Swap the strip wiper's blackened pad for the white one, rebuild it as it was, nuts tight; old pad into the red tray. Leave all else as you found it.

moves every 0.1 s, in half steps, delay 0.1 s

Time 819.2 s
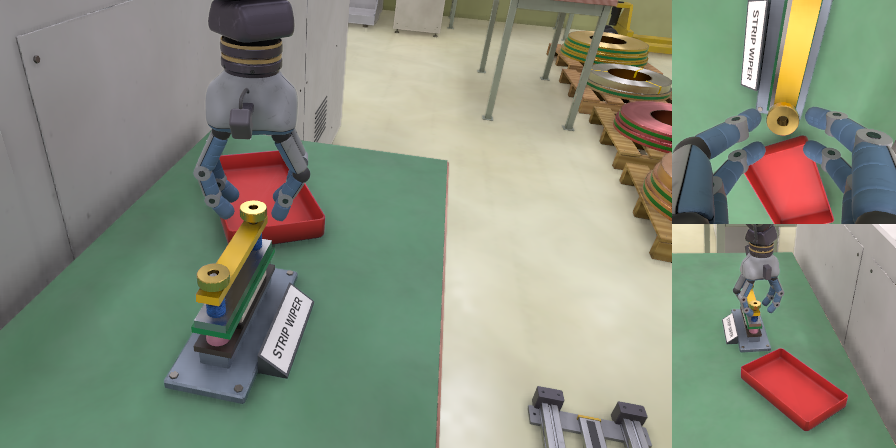C533 R484576380500600500401500516041t518471647i518528647m482527646r482472646e538457325

R515500490500616500500
R513500488498616500500
R511500487498616500500
R508502485498616500500
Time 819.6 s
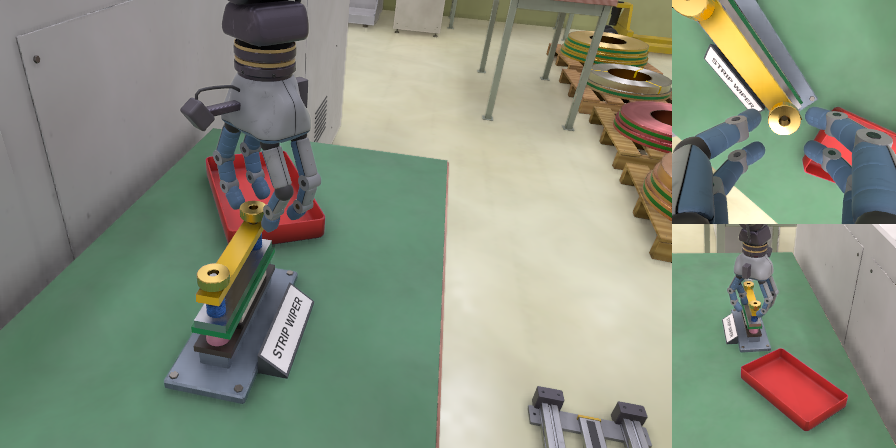C533 R487576378500600500444500583041t518471647i518528647m482528646r482472646e540456324

R504500481500616500500
R500500482500616498500
R496500482498616498500
R494500485498616500500
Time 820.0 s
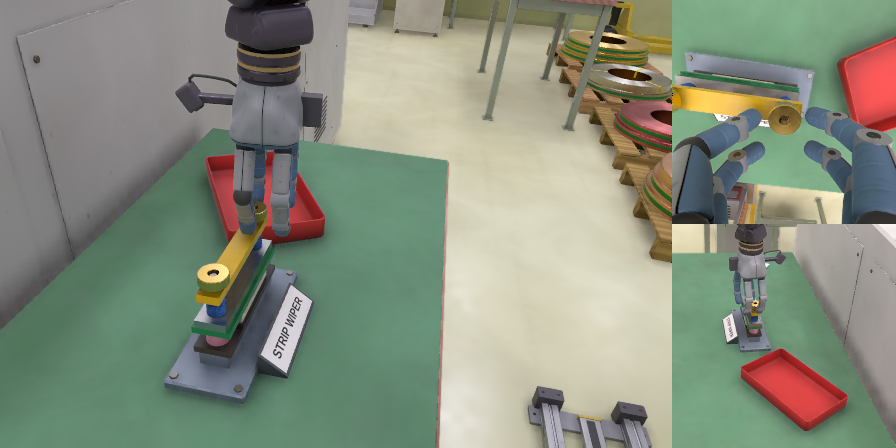C533 R488576375500600500522500598041t518471647i518528647m482528646r482472646e540455322

R490500485500616500500
R486500487500616500500
R485500490498616500500
R485500494498616500500
